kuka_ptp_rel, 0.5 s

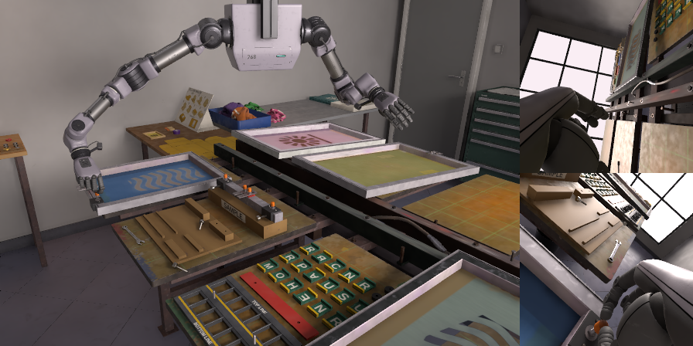R joints -14 63 49 123 -53 -91, 268 -694 61, 3 -1 -100, 90 43 2, 1, tips 15 34 108, 22 55 110, 5 45 63, -12 43 56, -28 40 51. L joints -24 35 132 -11 -51 4, 427 413 282, 42 53 -74, -90 36 -26, 96, tips 15 12 123, 26 -105 124, 5 -106 125, -16 -106 122, -40 -102 103. Torso joints 707. Base. Camera 1718 -449 668, -90 23 -36, 25 97 0

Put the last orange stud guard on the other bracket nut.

R: PTP_REL {A1 1.43, A2 -0.83, A3 -1.40, A4 -1.16, A5 -0.74, A6 -0.51}
R: GRIP(0.0)
L: PTP_REL {A1 -0.03, A2 0.04, A3 0.00, A4 -0.01, A5 0.01, A6 0.05}
